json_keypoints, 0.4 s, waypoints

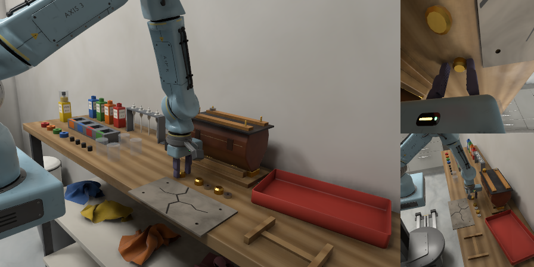R 486 -128 15, 0 0 -100, -100 0 0, 33. Base. Camera -27 -654 350, 72 63 -28, 67 -74 5
{"arm": {"points": [486.0, -127.9, 134.8, 512.5, -127.7, 14.7, 459.0, -127.6, 14.9]}, "base": [0.0, 0.0, 0.000]}

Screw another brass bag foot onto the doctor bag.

{"arm": {"points": [486.3, -127.1, 134.9, 496.2, -126.8, 14.8, 475.7, -126.8, 14.9]}, "base": [0.0, -0.1, 0.000]}
